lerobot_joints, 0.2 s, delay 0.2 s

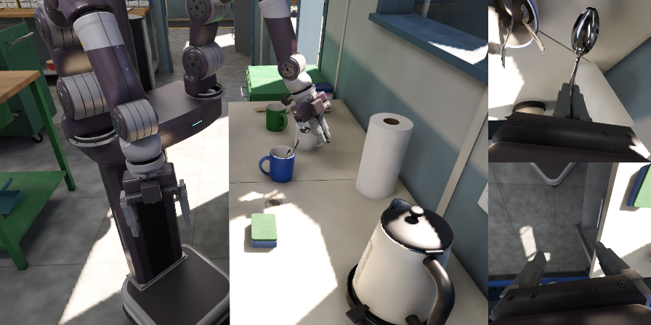R joints 8 -5 49 102 0 27 26, 392 -236 160, 13 -2 -99, 55 84 6, 94. L joints 15 9 30 118 1 -8 -37, 450 294 165, 49 13 -86, 28 91 30, 7. Torso joints 794. Camera 862 -491 641, -57 61 -55, 74 68 -1
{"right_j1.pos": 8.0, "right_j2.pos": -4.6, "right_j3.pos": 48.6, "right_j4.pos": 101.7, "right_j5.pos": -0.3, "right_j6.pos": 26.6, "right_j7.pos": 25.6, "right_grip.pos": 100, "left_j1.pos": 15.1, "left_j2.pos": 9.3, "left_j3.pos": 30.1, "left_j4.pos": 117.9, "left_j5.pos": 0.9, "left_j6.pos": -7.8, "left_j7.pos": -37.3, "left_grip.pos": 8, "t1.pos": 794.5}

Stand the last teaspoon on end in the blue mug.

{"right_j1.pos": 7.9, "right_j2.pos": -4.4, "right_j3.pos": 48.5, "right_j4.pos": 101.5, "right_j5.pos": -0.3, "right_j6.pos": 26.6, "right_j7.pos": 25.7, "right_grip.pos": 100, "left_j1.pos": 16.8, "left_j2.pos": -8.3, "left_j3.pos": 33.9, "left_j4.pos": 136.2, "left_j5.pos": -12.7, "left_j6.pos": -24.2, "left_j7.pos": -31.4, "left_grip.pos": 0, "t1.pos": 794.4}
